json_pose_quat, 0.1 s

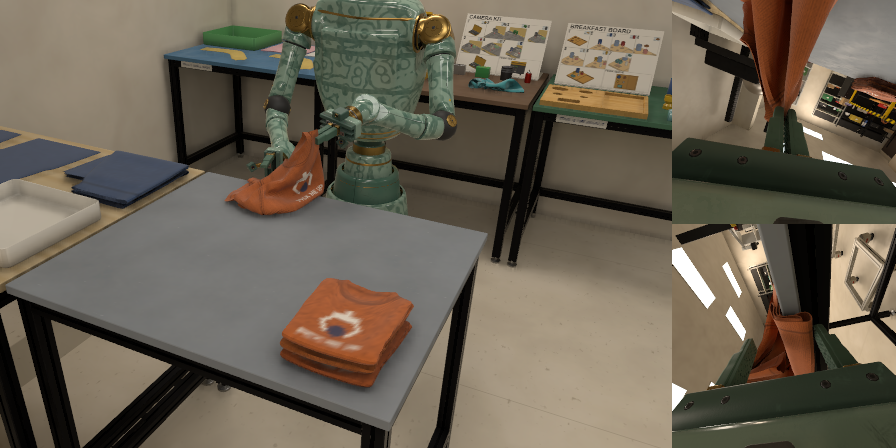R 649 -68 5, 96 27 0, 0 1 -100, 75. L 681 114 168, 95 -26 -17, 24 96 -13, 4. Base. Camera 2030 778 686, -81 -36 -45, -42 91 3
{"right": {"position": [0.649, -0.068, 0.005], "rotation": [0.565, -0.559, 0.430, -0.428], "gripper": 0.075}, "left": {"position": [0.681, 0.114, 0.168], "rotation": [0.633, 0.050, 0.762, -0.126], "gripper": 0.004}, "base": [0.000, 0.000, 0.000]}

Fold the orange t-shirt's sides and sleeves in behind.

{"right": {"position": [0.649, -0.068, 0.010], "rotation": [0.566, -0.559, 0.430, -0.428], "gripper": 0.068}, "left": {"rotation": [0.633, 0.049, 0.762, -0.127], "gripper": 0.000}}
